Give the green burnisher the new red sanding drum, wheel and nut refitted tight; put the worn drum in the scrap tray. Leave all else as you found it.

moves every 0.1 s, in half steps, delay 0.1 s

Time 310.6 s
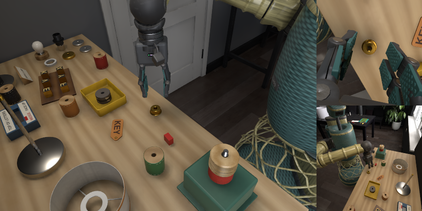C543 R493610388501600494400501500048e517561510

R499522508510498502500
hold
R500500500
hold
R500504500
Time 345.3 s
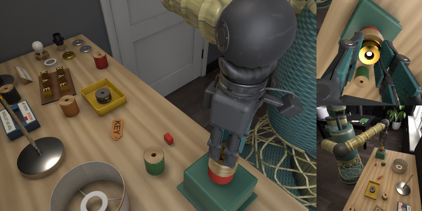C543 R530590319500600500436500423029e512554437

R499500502500606500500
R499498502500606500500e516458507
R499498502502608501500
R497498501501610498500
R497498501501610498500
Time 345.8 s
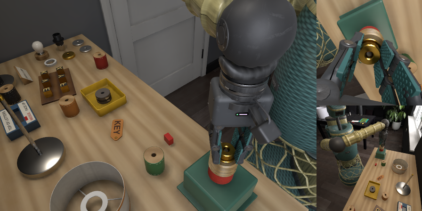C543 R530590319500600500403500523029e518540440

R497498501500610500500
R497498501500612500500
R497498501500612500500
R497496501500612500500e536446498
R498496499500610500500
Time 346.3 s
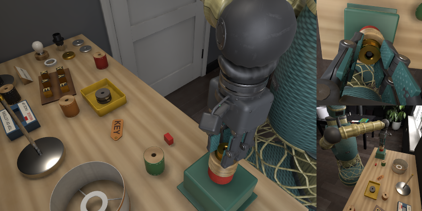C543 R530590319500600500470500595029e527525440

R498496499500610500500
R498496499500612500500
R497496501500612500500
R498496499500610500500
R498494499502612501500
